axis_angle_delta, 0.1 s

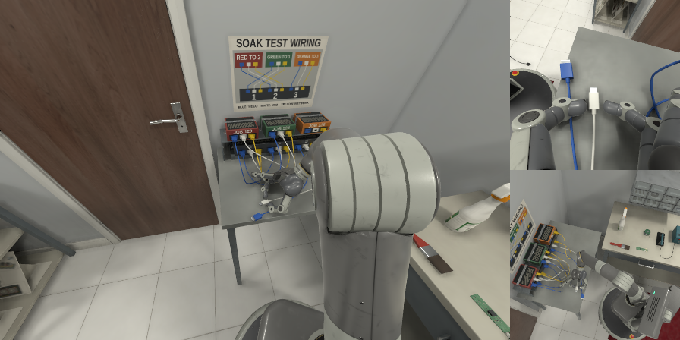R 453 275 9, -30 58 -76, 81 57 11, 25, tips 0 -25 157, 30 125 157, 0 23 160, -30 126 156. Base. Head 17 41. Camera 36 206 559, 71 20 -67, 28 -96 1

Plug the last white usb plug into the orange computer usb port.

position: 0.1 0.0 -0.4; rotation: -0.56 0.83 0.07 0.4; gripper: 2.6; thumb: 0.0 0.0 0.1; index: 0.0 0.0 0.0; middle: 0.0 0.0 0.0; ring: 0.0 -0.2 0.1
base: 0.0 0.0 0.0
